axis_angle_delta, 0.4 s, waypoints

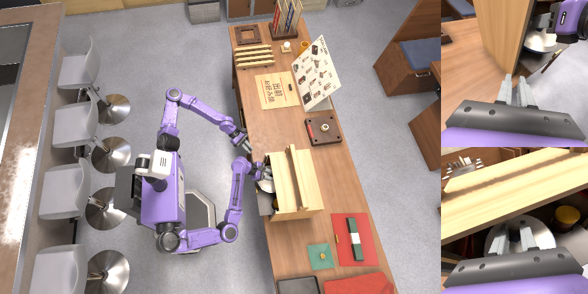R 615 59 198, 86 -22 -45, -25 -97 -1, 26. L 512 240 160, 60 -60 -53, -71 -71 0, 16. Base. Camera 349 -366 1602, 0 41 -91, 100 -8 -4

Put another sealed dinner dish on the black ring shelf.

right position: 2.1 0.0 -1.4; rotation: -0.12 -0.72 0.68 0.4; gripper: 1.4
left position: -0.1 0.0 0.1; rotation: -0.07 -0.89 -0.45 0.1
base: 0.0 0.0 0.0
